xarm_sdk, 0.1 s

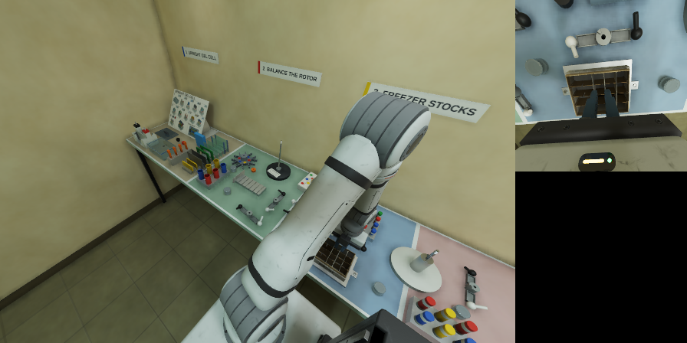R -36 -395 867, 0 0 -100, -100 -2 0, 12. Base. Camera -23 86 1581, 48 -57 -67, -76 -64 0
arm.set_servo_cartesian([-35.6, -395.0, 867.2, 179.8, 0.1, -89.0])
arm.set_gripper_position(96)
base.move(0.0, 0.0, 0.0)

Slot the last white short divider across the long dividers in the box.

arm.set_servo_cartesian([23.3, -402.9, 873.0, 180.0, 0.1, -89.0])
